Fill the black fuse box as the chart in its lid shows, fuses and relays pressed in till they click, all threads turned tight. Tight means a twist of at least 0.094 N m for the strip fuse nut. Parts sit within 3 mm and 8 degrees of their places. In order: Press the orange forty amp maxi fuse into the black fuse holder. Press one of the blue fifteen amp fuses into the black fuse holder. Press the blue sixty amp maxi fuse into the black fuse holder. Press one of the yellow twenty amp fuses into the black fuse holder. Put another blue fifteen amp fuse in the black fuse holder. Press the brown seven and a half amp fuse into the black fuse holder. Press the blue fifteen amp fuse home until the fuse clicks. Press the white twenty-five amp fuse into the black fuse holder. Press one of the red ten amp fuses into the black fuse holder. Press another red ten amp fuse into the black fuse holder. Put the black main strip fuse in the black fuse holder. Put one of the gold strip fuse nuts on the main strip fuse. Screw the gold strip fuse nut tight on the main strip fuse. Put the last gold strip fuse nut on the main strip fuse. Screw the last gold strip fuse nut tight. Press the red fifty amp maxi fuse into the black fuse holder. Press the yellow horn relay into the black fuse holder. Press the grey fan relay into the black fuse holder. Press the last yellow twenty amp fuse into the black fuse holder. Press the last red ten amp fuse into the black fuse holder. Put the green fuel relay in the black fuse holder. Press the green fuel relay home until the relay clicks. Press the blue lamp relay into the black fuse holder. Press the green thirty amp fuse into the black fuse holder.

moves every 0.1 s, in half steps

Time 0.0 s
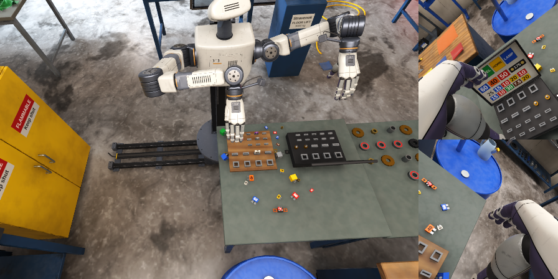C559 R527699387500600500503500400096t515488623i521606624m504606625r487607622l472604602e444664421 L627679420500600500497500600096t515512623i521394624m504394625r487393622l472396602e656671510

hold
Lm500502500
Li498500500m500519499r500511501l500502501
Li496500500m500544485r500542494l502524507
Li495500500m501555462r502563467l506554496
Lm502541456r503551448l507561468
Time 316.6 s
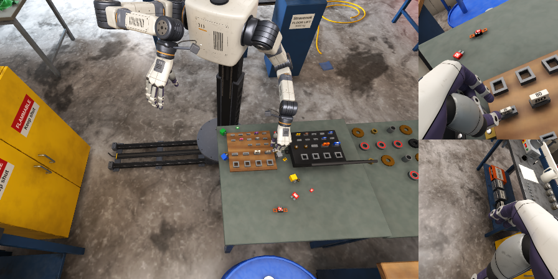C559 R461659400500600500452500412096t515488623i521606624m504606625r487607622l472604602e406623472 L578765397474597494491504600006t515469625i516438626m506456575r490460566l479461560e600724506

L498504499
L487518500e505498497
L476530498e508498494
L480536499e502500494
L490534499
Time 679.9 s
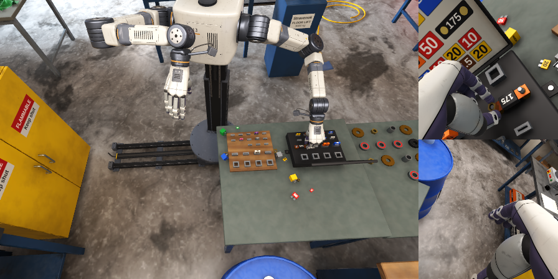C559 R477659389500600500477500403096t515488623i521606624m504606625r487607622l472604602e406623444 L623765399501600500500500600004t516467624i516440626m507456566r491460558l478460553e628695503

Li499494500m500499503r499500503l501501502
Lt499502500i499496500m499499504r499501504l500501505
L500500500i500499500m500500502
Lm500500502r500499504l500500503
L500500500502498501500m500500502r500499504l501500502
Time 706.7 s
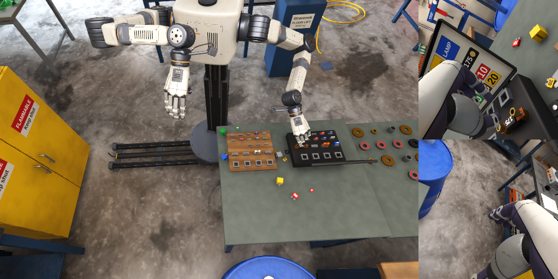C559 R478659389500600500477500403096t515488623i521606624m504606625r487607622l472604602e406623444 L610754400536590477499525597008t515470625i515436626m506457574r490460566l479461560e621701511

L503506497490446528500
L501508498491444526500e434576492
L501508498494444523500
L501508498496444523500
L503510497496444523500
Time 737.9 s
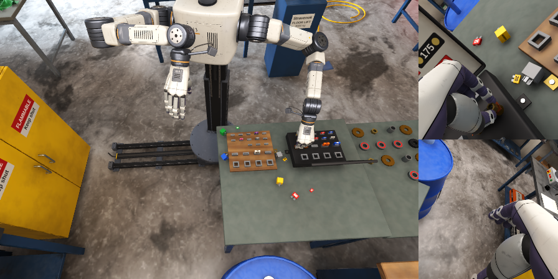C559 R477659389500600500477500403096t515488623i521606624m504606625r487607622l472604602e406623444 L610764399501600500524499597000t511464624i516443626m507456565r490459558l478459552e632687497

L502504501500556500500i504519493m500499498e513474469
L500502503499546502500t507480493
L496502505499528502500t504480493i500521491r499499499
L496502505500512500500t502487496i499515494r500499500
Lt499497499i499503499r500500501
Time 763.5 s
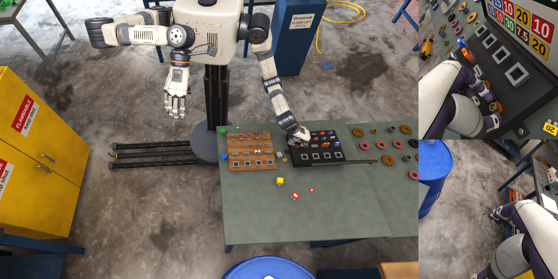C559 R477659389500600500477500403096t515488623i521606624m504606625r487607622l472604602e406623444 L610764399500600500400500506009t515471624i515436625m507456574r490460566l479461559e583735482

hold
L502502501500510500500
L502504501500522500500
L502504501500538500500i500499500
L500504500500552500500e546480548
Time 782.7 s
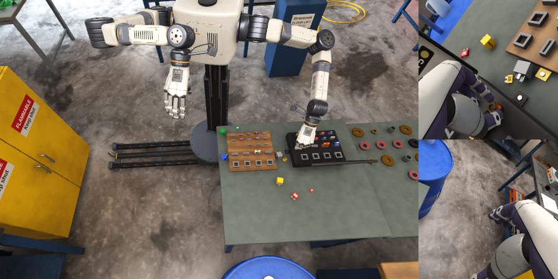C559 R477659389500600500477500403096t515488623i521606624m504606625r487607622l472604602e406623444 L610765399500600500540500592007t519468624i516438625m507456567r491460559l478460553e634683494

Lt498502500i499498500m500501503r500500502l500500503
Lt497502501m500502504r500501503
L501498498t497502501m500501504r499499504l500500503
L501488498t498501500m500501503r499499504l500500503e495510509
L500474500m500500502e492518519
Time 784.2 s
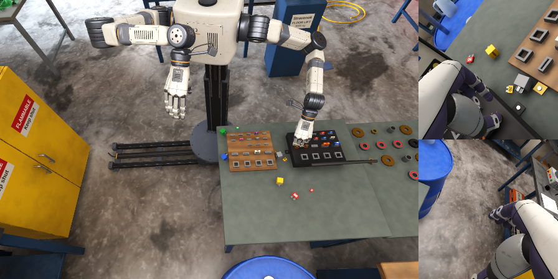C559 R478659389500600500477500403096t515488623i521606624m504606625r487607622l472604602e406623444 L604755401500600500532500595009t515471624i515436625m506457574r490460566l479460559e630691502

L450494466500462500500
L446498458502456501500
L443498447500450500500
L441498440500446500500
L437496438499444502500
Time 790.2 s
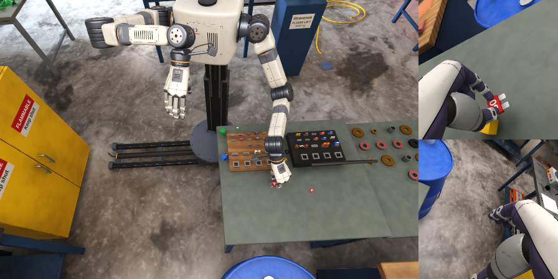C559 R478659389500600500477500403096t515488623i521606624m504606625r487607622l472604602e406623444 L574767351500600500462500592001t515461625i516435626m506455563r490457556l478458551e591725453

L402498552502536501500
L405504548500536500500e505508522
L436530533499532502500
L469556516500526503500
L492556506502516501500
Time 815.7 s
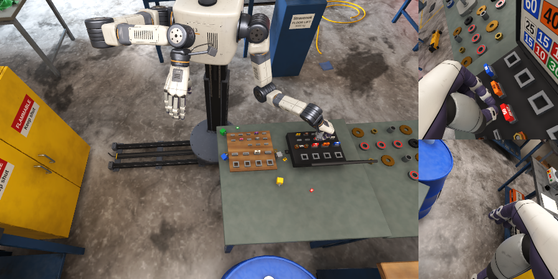C559 R478659389500600500477500403096t515488623i521606624m504606625r487607622l472604602e406623444 L634750400500600496400499498000t515462623i516444624m507455564r490458558l478458552e573737468

L470430480478508505500t499521502i498480502m500502510r500502506l501503508e493500489
L444438464472508505500t500515501e477502486
L420466452472508505500m500499505r500500502l500501503
L406488440472508505500m500500502e450508497
L403496438473508504500m500500502r500500502e484506516
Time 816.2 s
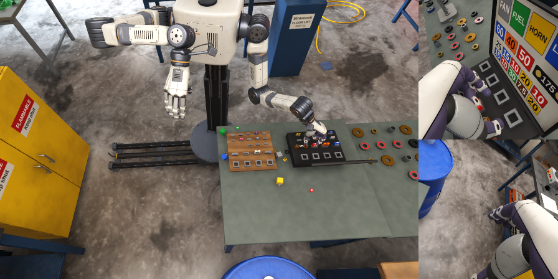C559 R477659389500600500477500403096t515488623i521606624m504606625r487607622l472604602e406623444 L615740387494596472400496507023t515480624i515426626m507457574r490460564l479461559e565738466

L406500438476508504500i500501500r500500502e525502526
L408504439475508505500e542498525
L408512439472508505500e533498520
L408522442471508504500e515500520
L420546449469508503500e516502534
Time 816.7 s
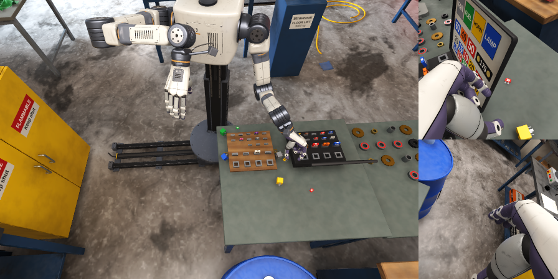C559 R478659389500600500477500403096t515488623i521606624m504606625r487607622l472604602e406623444 L591742369490586450401496515023t515480624i515427626m507457575r490460566l479461559e571738471

L446580465469508503500e508506556
L470606483469508503500e513506568
L491614498472508503500e520500566
L502602504477506502500e513500553
L505578504486504501500
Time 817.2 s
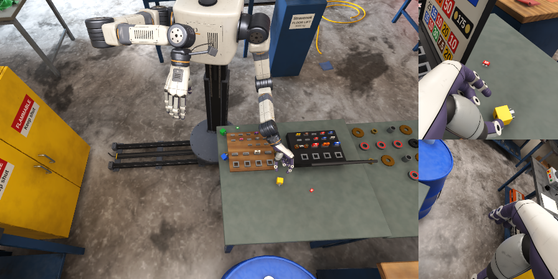C559 R478659389500600500477500403096t515488623i521606624m504606625r487607622l472604602e406623444 L585767365485572432402499521023t515480624i515427626m507457575r490460566l479461559e574738485

L500550503493502499500
hold
hold
L503500500
hold
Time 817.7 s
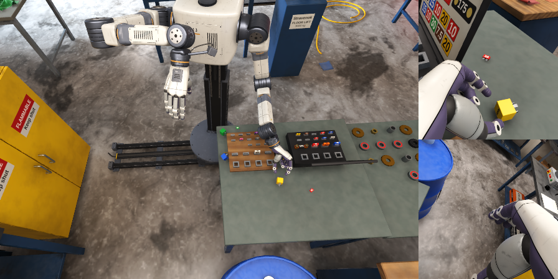C559 R477659389500600500477500403096t515488623i521606624m504606625r487607622l472604602e406623444 L585772365485570431402500522023t515480624i515427626m507457575r490460566l479461559e573739487

L500506487
L494518466e497500463
L491532461502498501500e500498456
L495536472e507496467
L497530487e510496482
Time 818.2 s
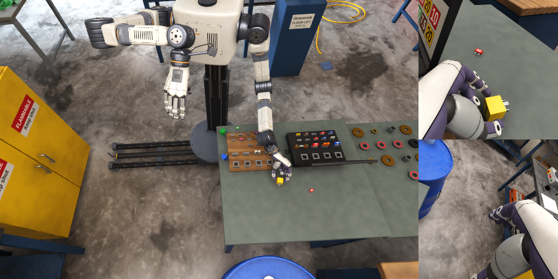C559 R477659388500600500477500403096t515488623i521606624m504606625r487607622l472604602e406623444 L584778358485571431402499521023t515480624i515427626m507457575r490460566l479461559e573738480

L500514497
hold
hold
L500500500t500495500i500507500
hold
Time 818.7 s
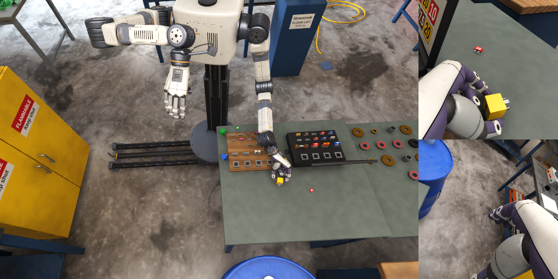C559 R477659389500600500477500403096t515488623i521606624m504606625r487607622l472604602e406623444 L584779358485571431402499521019t515478624i515430626m507457575r490460566l479461559e574738479

Lt500495500i500507499
Lt500496500i501507500
Lt500496500i501506500
Lt500498499i500502499
Lt501493498i501507497m500500498r500500499l500500499
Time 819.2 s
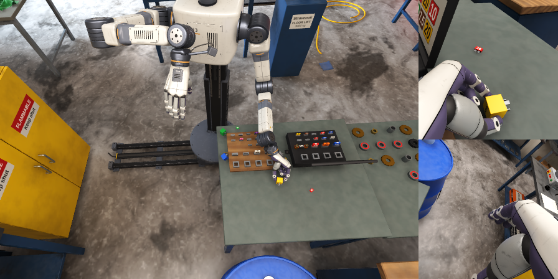C559 R478659389500600500477500403096t515488623i521606624m504606625r487607622l472604602e406623444 L584779359485571431402499521014t515475625i515435626m507457575r490460566l479461559e574738479

Lt501487497i501512496m500500497r500500497l501500497
L500496500t501485496i502513496m500500497
L500486500i502513496m500500497r500500497l501499497
L500474500m500500497r500500497l501500498
L500464500i502514496m500500497l500500498
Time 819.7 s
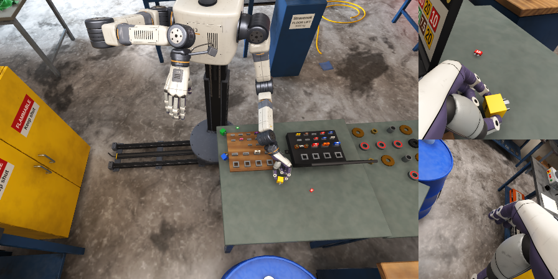C559 R478659389500600500477500403096t515488623i521606624m504606625r487607622l472604602e406623444 L584775358485571431402499521012t515473624i515436625m507457570r490460561l479461555e574738480

L500468500m500500497r500500497l500500498
L500484500
L500496500m500500497r500499497l500499498
hold
Lm500500497r499499498l500499498
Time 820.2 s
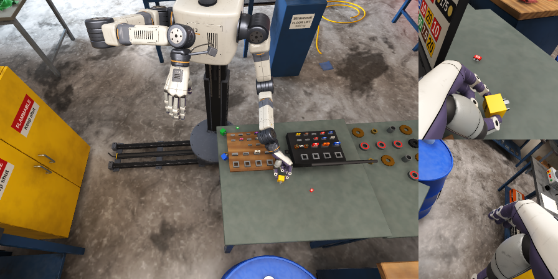C559 R478659389500600500477500403096t515488623i521606624m504606625r487607622l472604602e406623444 L584772358485571431402499521012t515473624i515436625m507456566r491459558l479460552e575738480

L500488500
L500466500
L500434500m500499498r500499499l500499499e517496496
L500404500e525492489
L500386500e522492480
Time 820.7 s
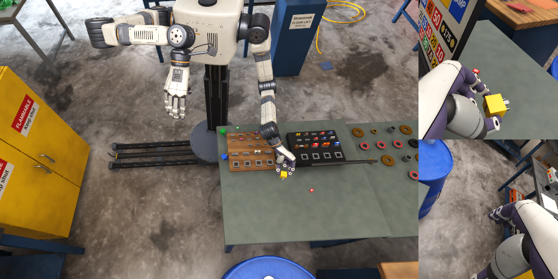C559 R478659389500600500477500403096t515488623i521606624m504606625r487607622l472604602e406623444 L584756359485571431402499521012t515473624i515436625m507456563r490458556l478458551e578737479

L500378500e517490470
L501376498e516490462
L500374497e514486452
L498376499e512484442
L500376500e511480434
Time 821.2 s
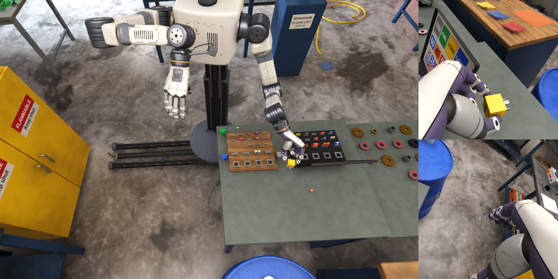C559 R478659389500600500477500403096t515488623i521606624m504606625r487607622l472604602e406623444 L584722359485571431402499521013t515473624i515436625m507455563r490458556l478458551e582734468

L501378498e510474425
L501376498e508466418
L504384501498506493500e519462430
L512404507497516482500e538464461
L523430514495528472500
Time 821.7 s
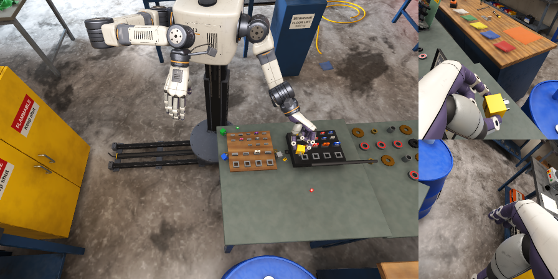C559 R477659388500600500477500403096t515488623i521606624m504606625r487607622l472604602e406623444 L586693359486571431404508528012t515473624i515436625m507455563r490458556l478458551e587725451

L532462518492536462500
L537488521490540455500
L537498521492544454500
L533498520490544455500
L532498518492542457500
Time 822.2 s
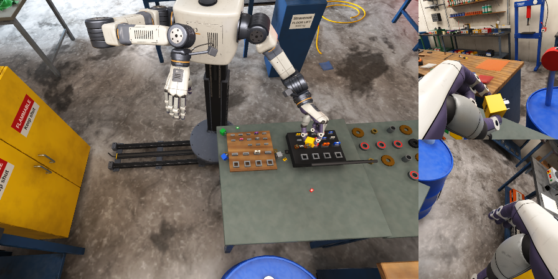C559 R478659389500600500477500403096t515488623i521606624m504606625r487607622l472604602e406623444 L595690365488572431433545559012t515473624i515436625m507455563r490458556l478458551e606721470

L532500518492540457500
L534500518492540457500e562450588
L534500518493540458500
L533500520495540459500
L530500517495536462500t502487497r500499499
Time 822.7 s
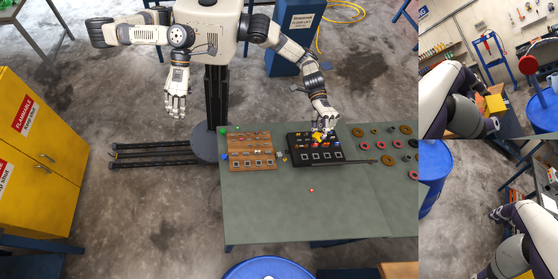C559 R478659389500600500477500403096t515488623i521606624m504606625r487607622l472604602e406623444 L603690369491573432475565572012t515473624i515436625m507455563r490458556l478458551e622706492

L528500516494534464500
L523500514494530469500
L519502511496526473500
L518502510498522477500e530412520
L515502510499520479500e524416515
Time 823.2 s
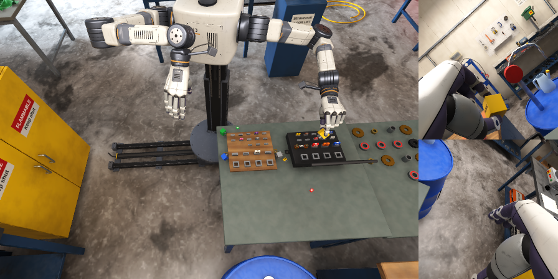C559 R478659389500600500477500403096t515488623i521606624m504606625r487607622l472604602e406623444 L609690373493572431516569571013t516474624i515436625m507455562r490457556l478458551e633682503

L512500507498514483500e516434508
L506500502e507470504
Le501494498
L500500500500502500500
L500500500
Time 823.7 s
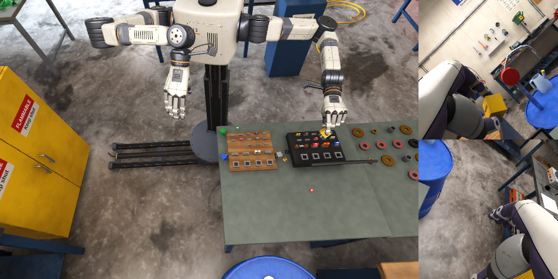C559 R478659389500600500477500403096t515488623i521606624m504606625r487607622l472604602e406623444 L611690374494572431524568569013t516474624i515436625m507455562r490457556l478458551e635673504

hold
hold
L505500504499506494500e497510503
L511500506500512487500e495520503
L513500506500514484500e492534504
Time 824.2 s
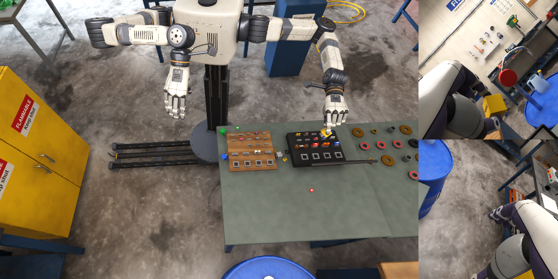C559 R478659389500600500477500403096t515488623i521606624m504606625r487607622l472604602e406623444 L612690375494573432531566568013t516474624i515436625m507455562r490457556l478458551e635675504

L513500506498514483500e487548500
L512500507497514485500e483558496
L511500506497516485500e482556490
L511500506498516483500e485546487
L512500507500516484500e490530487
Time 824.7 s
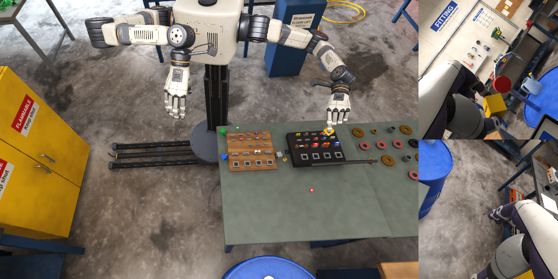C559 R478659389500600500477500403096t515488623i521606624m504606625r487607622l472604602e406623444 L615690376495572431550561561013t516474624i515436625m507455562r490457556l478458551e631688502

L512500507500514484500
L513500506498514483500
L515500507498518480500
L518498510499524476500
L525500513500530469500
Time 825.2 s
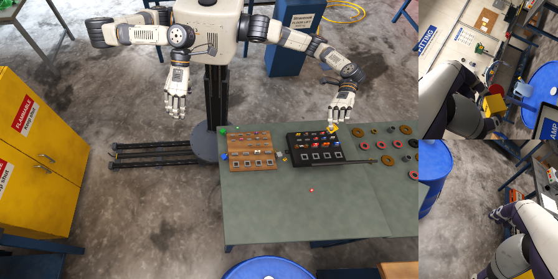C559 R478659389500600500477500403096t515488623i521606624m504606625r487607622l472604602e406623444 L619690379497573431571550550013t516474624i515436625m507455562r490457556l478458551e630691499

L530500517499538460500
L536500519499542455500
L536502519500544453500e516466472
L534508518500544456500e516464474
L532522518500540459500e512470479
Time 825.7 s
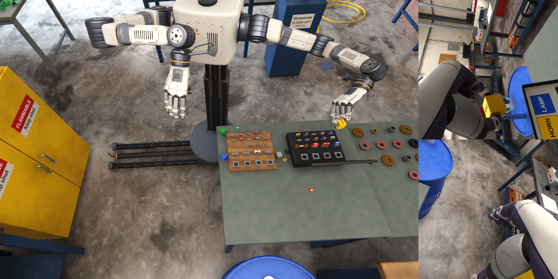C559 R478659389500600500477500403096t515488623i521606624m504606625r487607622l472604602e406623444 L629691384500573431598515516013t516474624i515436625m507455562r490457556l478458551e634685492

L525552513500530466500e505488491
L518584510499522476500e499502504
L509608505500512487500
L503618503
L500624500e487532510
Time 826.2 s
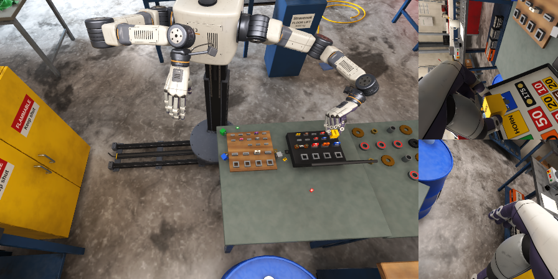C559 R478659389500600500477500403096t515488623i521606624m504606625r487607622l472604602e406623444 L632717386501573431600500502013t516474624i515436625m507455562r490457556l478458551e633687492

L500624500t500486497e486530504
L500622500e484534497
L500622500e482540490
L500614500e480540486
L500608500e478540482
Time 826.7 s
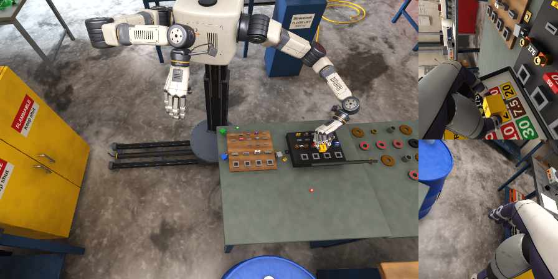C559 R478659389500600500477500403096t515488623i521606624m504606625r487607622l472604602e406623444 L632749386501573431600501502013t515474624i515436625m507455562r490457556l478458551e628697491

L499586502
L499562502
L500530500
hold
hold
hold
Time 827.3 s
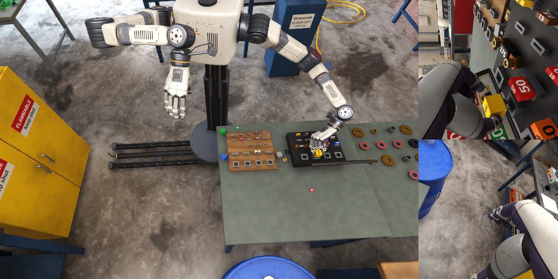C559 R478659389500600500477500403096t515488623i521606624m504606625r487607622l472604602e406623444 L632760386501573431600500502013t515474624i515436625m507455562r490457556l478458551e625703488

L500500500
hold
L500506500500498497500
L501512498501498496500
L502518501
L500516503501500498500
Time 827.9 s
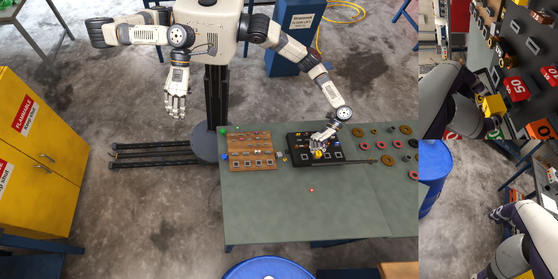C559 R478659389500600500477500403096t515488623i521606624m504606625r487607622l472604602e406623444 L632762386503573432600498503013t515473624i515436625m507455562r490457556l478458551e624703487

L500512503
L500510503
hold
hold
L504506498t505483495i503517494
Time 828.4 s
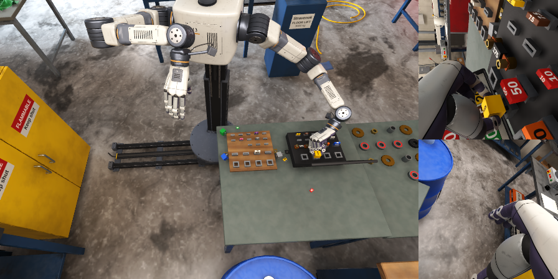C559 R477659389500600500477500403096t515488623i521606624m504606625r487607622l472604602e406623444 L632763386504573432600498503012t513473624i515436625m507455562r490457556l478458551e624704488

Lt506474491i505526489m499500501r500500501l500500501
L504506498t506471489i506529487
L503508500t505470489i505530487
L503512503503500500500m500499500r500499499
L503518505l501500499
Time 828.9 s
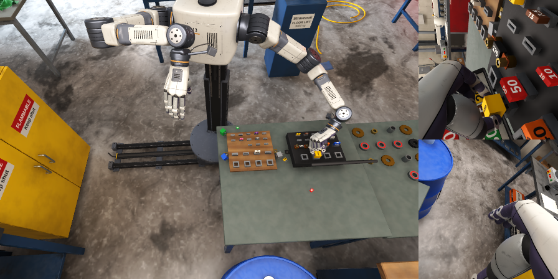C559 R477659389500600500477500403096t515488623i521606624m504606625r487607622l472604602e406623444 L632763386503573432600498503011t514472624i516436625m506455563r490457556l478458552e624704487

L503524505
L503528505504500501500
hold
Lt506471489
hold
hold
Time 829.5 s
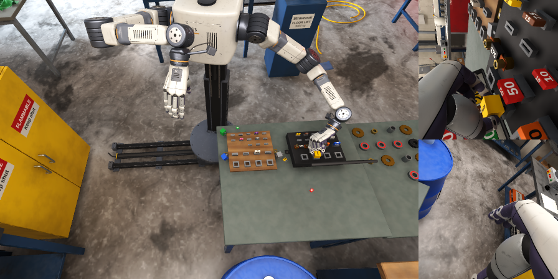C559 R477659389500600500477500403096t515488623i521606624m504606625r487607622l472604602e406623444 L632764386503573432600499503011t511472624i515436625m506455563r490457556l479458551e624704486

L503512500501500498500t506473491i505528489
L501502496498500499500t504481494i503520493
L501500496t501493498i501507498
Lt499501500i500499500
Lt499503500i501497500
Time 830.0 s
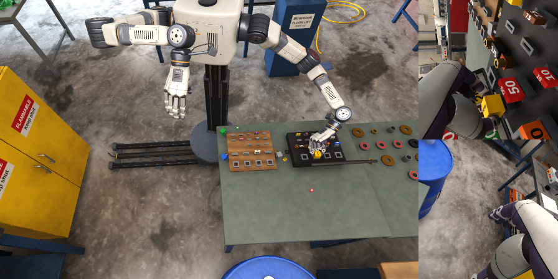C559 R478659389500600500477500403096t515488623i521606624m504606625r487607622l472604602e406623444 L632764386503573431600499503013t512473624i515434625m506455563r490457556l479458551e624704487

Lt499504500i500496500
Li500497500
Lt500503500m500501502r500501501l500501501
Lt502501500m500501505r500501502
L500496500m500502507r500502506l500501504
